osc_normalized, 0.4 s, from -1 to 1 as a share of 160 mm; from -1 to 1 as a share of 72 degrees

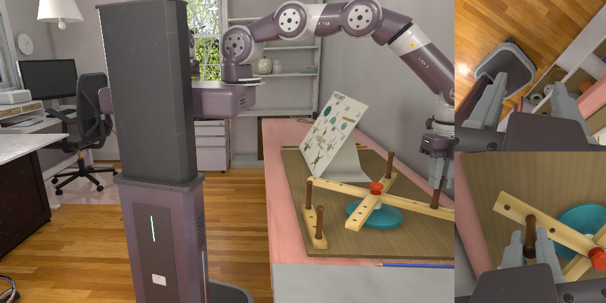R 7 -715 152, -1 0 -100, -36 93 1, 17. L 442 189 313, 0 0 -100, 64 -76 0, 56. Base. Camera -829 -474 472, 89 34 -30, 35 -94 -4

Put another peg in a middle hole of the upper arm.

[0.003, -0.003, 0.002, -0.003, 0.001, 0.000, 0.13, 0.001, 0.002, -0.001, 0.000, 0.000, 0.000, -0.19, 0.000, 0.000, 0.000]
